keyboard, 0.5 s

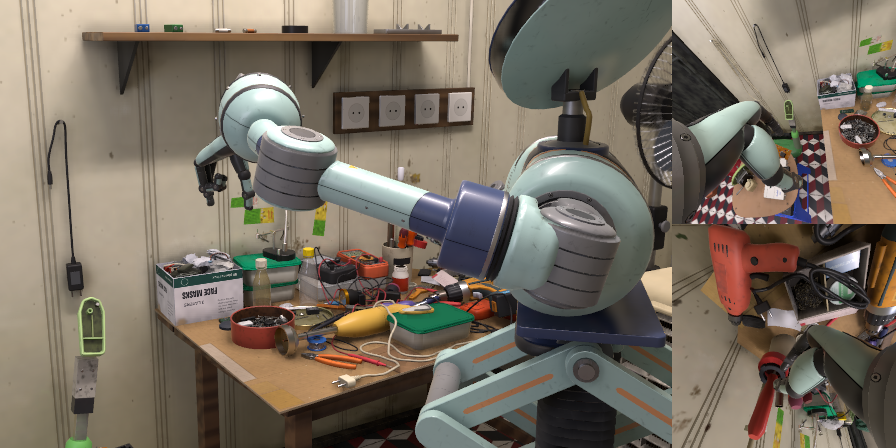R 260 504 2037, -82 5 56, -10 97 -23, 6, tips 15 33 124, 15 64 126, 7 45 63, -10 42 57. L -191 284 1363, 11 99 12, 85 -3 -53, 48, tips 15 -4 124, 15 -89 126, 6 -44 74, -10 -40 66. Camera 651, 0 23 97, 100 0 0

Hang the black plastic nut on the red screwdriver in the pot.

R> d24 r66 s16 i6 q10 j2 z5 index 0 -2 0 middle 0 -1 9 ring 0 0 5 L> x1
